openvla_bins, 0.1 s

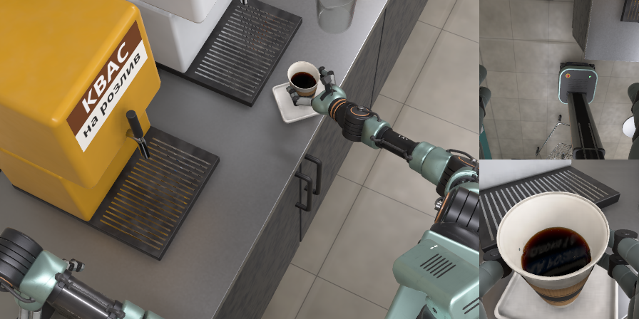R 175 -207 2120, -49 -51 71, 83 -52 20, 67, tips 0 -46 146, 12 39 147, -12 37 147. L -324 252 1405, 7 44 89, 47 -80 36, 126, tips 0 75 145, 12 -74 147, -12 -74 147. Camera 1915, -7 -44 -89

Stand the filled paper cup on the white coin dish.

128 129 129 128 128 128 104 128 128 128 128 128 128 128 128 128 128 128 128 128 128 128 255 128 128 128 128 128 128 128 128 128
